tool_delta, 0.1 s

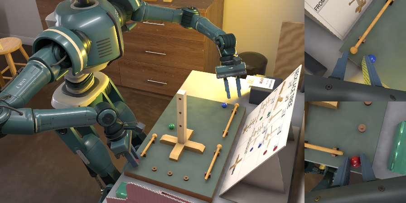R -107 805 797, 34 94 0, 1 -1 -100, 22. L 276 775 1100, 12 87 -49, -99 13 0, 30. Base. Camera 853, -4 58 81, 100 6 0

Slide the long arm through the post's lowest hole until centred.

R505500489502501502478 L497496516500500500500 B500500500
